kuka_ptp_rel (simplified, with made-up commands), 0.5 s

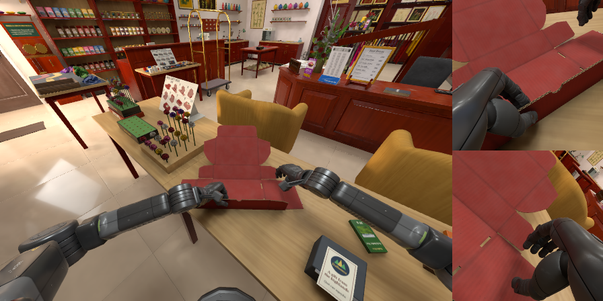R joints 44 54 -54 112 31 -57 46, 517 -225 873, 19 4 -98, 96 19 20, 47, tips 15 16 125, 21 77 125, 4 78 125, -12 78 122, -28 80 109. L joints 46 38 -68 116 31 -55 71, 428 13 852, -5 -45 -89, -98 21 -6, 0, tips 16 -40 123, 17 -53 124, 4 -50 125, -13 -47 121, -27 -49 109. Torso joints 297. Base. Head 2 38. Camera 97 1 1398, 77 2 -64, 3 -100 0

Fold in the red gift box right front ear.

R: PTP_REL {A1 -10.34, A2 18.81, A3 0.58, A4 15.44, A5 4.12, A6 6.83, A7 1.21}
R: GRIP(47.3)
L: PTP_REL {A1 0.07, A2 -0.02, A3 0.00, A4 -0.10, A5 0.12, A6 0.03, A7 -0.06}
L: SET_index({index_x -0.4, index_y 1.2, index_z -1.2})
